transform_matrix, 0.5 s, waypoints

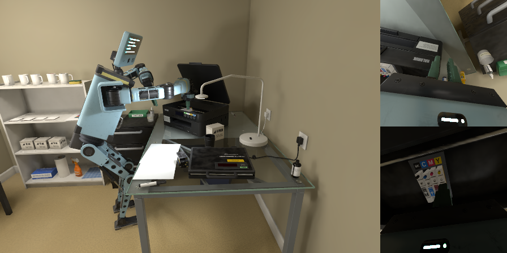R 630 -39 180, 0 1 -100, 38 -93 -1, 0. L 392 128 204, 28 12 -95, -38 93 1, 19. Base. Camera 19 -1606 621, 35 87 -34, 92 -38 -3
right matrix: 0.925 0.380 -0.004 0.630 0.380 -0.925 0.006 -0.039 -0.001 -0.007 -1.000 0.180; gripper: 0.000
left matrix: -0.882 -0.375 0.284 0.392 -0.354 0.927 0.125 0.128 -0.310 0.010 -0.951 0.204; gripper: 0.019
base: 0.000 0.000 0.000

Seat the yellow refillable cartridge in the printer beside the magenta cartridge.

right matrix: 0.924 0.380 0.047 0.632 0.379 -0.925 0.034 -0.039 0.056 -0.013 -0.998 0.223
left matrix: -0.883 -0.375 0.283 0.393 -0.354 0.927 0.125 0.128 -0.309 0.010 -0.951 0.204
